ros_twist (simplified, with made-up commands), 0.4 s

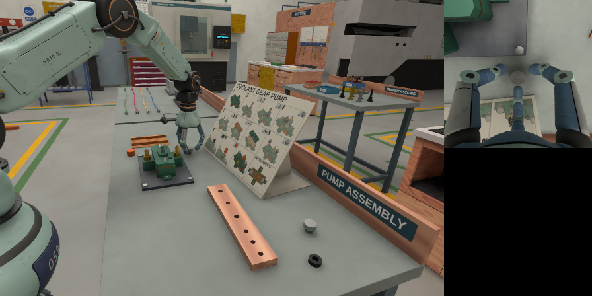R 458 376 27, -1 0 -100, 52 85 -1, 46, tips 0 -31 147, 27 15 146, -27 15 146. Base. Camera 263 -536 409, 32 87 -38, 94 -33 2

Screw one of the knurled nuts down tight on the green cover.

twist: {linear: {x: 0.000, y: 0.001, z: -0.002}, angular: {x: 0.00, y: 0.00, z: 0.00}}
gripper: {position: 0.037}
thumb: {thumb_x: 0.000, thumb_y: 0.012, thumb_z: 0.000}
index: {index_x: -0.011, index_y: -0.005, index_z: 0.000}
middle: {middle_x: 0.007, middle_y: -0.004, middle_z: 0.000}
cmd_vel: {linear: {x: 0.000, y: 0.000}, angular: {z: 0.000}}
